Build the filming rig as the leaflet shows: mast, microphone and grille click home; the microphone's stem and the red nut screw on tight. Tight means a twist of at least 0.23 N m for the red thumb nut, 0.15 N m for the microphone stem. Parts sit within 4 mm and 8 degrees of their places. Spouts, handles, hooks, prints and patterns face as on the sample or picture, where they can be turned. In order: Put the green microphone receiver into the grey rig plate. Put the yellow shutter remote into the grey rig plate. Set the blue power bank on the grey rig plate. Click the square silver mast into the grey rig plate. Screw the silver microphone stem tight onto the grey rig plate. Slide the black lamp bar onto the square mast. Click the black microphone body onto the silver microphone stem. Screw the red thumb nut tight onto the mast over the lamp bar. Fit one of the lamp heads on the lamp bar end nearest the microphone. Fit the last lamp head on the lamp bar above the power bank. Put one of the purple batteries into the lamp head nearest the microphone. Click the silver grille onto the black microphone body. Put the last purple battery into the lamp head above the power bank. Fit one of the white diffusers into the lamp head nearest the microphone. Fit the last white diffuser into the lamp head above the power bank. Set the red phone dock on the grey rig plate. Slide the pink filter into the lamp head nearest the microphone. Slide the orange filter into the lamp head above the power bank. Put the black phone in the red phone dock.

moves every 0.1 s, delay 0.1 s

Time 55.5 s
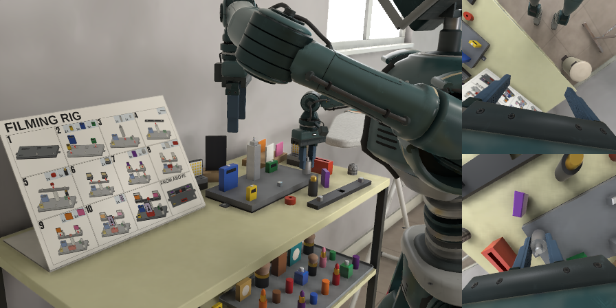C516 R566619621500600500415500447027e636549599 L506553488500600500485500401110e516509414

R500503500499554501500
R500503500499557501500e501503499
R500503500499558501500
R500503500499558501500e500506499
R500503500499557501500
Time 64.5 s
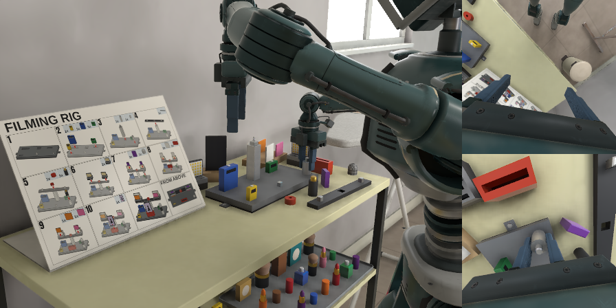C516 R566620621501600499553499415028e636557597 L506553489500600500485500401110e516509414

R500501500500551501500
R500501500500533501500
R500501500501513501500
hold
hold
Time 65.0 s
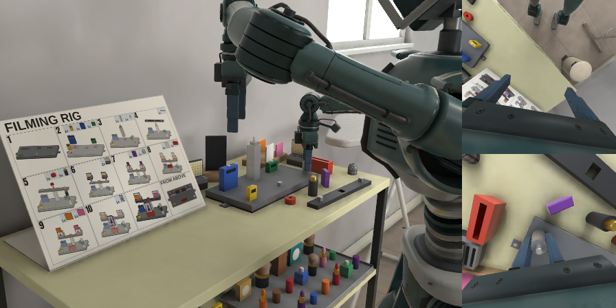C516 R566620621500600499497499400028e636558596 L506553489500600500485500401110e516509414

R500501500501499501510
R500501500501499501508
hold
hold
R500499500500496501500
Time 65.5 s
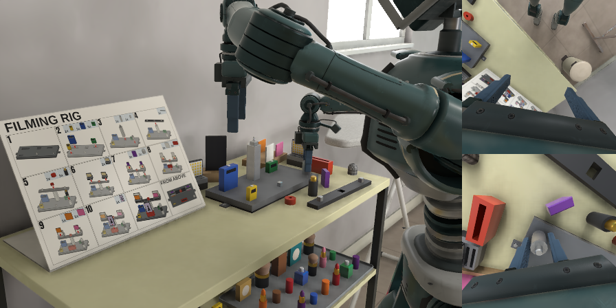C516 R566620621499600499497499400036e637558596 L506553489500600500485500401110e516509414

R500499500500478500500e500501500
R500500500500459500500
R499500500501448500500e500496501
R500500500501446500500
R500500500500445500500e500496501
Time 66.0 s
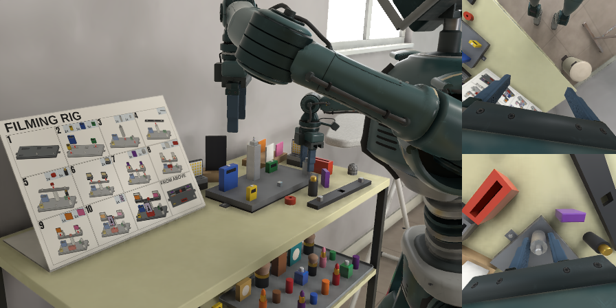C516 R566620621499600500553500415036e637557597 L506553489500600500485500401110e516509414

R500500500500445500500
R500500501500445501500e500496501
R500500500500446501500
R500500500501446500500e499497501
R500500500501445500500
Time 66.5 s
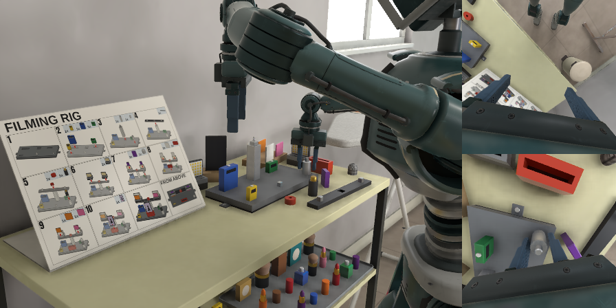C516 R566620621499600499600501497036e637554597 L506553489500600500485500401110e516509414

R500500500501445500500e501498500
R500500500500446500500
R500500500500446500500e499498501
R500500501500446501500
R500500500500446501500e501498500
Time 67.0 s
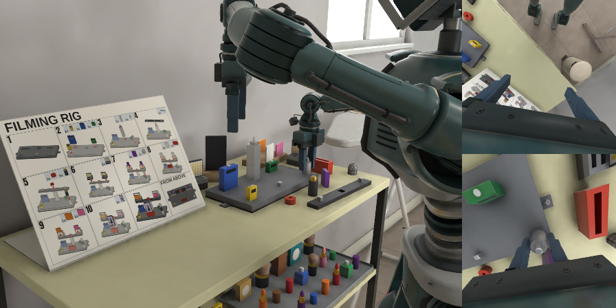C516 R566620621499600499558501581036e637553598 L506553489500600500485500401110e516509414

R500500500501445500500
R500500500501445500500e500499500
R500500500500445500500
R500500500500446500500
R500500500500446500500e499497501
